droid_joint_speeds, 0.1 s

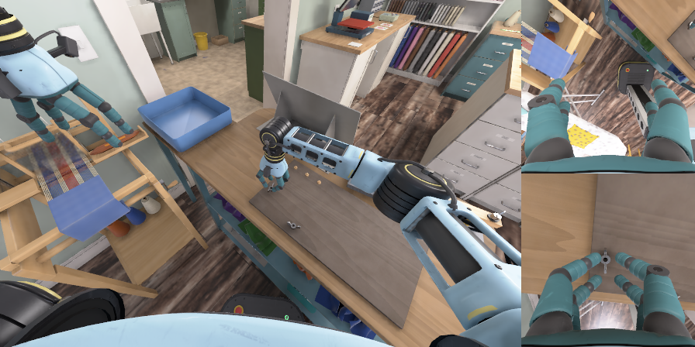R joints 73 8 -83 71 -108 89 -2, 502 7 56, -1 -1 -100, -44 -90 1, 18, tips 18 -17 131, 19 17 131, -19 17 131, -19 -17 131. L joints 154 76 -121 110 115 -114 126, 362 361 363, 0 0 -100, 0 -100 0, 112, tips 19 66 131, 19 -66 131, -19 -66 131, -19 66 131. Torso joints 704. Base. Camera 129 11 578, 62 6 -78, 11 -99 0

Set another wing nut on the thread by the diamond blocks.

[0.00, -0.01, 0.00, -0.01, 0.00, 0.00, 0.00, 0.84, 0.000, 0.000, 0.000, 0.000, 0.000, 0.000, 0.000, 0.000, 0.000, 0.000, 0.000, 0.000, 0.00, 0.00, 0.00, 0.00, 0.00, 0.00, -0.01, 0.00, 0.000, 0.000, 0.000, 0.000, 0.000, 0.000, 0.000, 0.000, 0.000, 0.000, 0.000, 0.000, 0.000, 0.000, 0.000, 0.00]
